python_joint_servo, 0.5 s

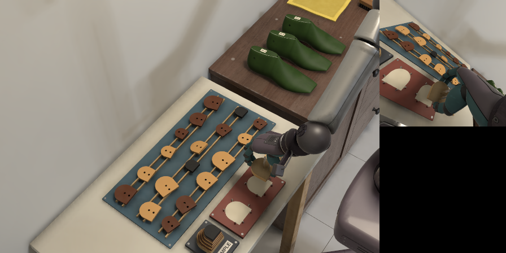R joints 53 71 59 141 33 -63 -69, 393 41 78, 2 0 -100, 100 -1 2, 54, tips 15 12 124, 24 80 125, 6 81 125, -10 42 56, -22 42 51. Torso joints 756. Base. Camera 29 710 1211, 42 -46 -78, -79 -61 -6
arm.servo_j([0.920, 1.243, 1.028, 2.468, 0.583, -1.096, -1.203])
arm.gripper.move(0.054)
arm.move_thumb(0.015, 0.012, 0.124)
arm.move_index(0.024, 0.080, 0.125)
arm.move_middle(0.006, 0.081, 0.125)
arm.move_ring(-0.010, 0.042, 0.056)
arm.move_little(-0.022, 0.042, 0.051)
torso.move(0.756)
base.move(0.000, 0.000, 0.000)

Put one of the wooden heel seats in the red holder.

arm.servo_j([0.826, 1.372, 0.931, 2.415, 0.466, -1.172, -1.153])
arm.gripper.move(0.039)
arm.move_thumb(0.015, 0.030, 0.121)
arm.move_index(0.023, 0.071, 0.124)
arm.move_middle(0.006, 0.072, 0.123)
arm.move_little(-0.021, 0.042, 0.051)
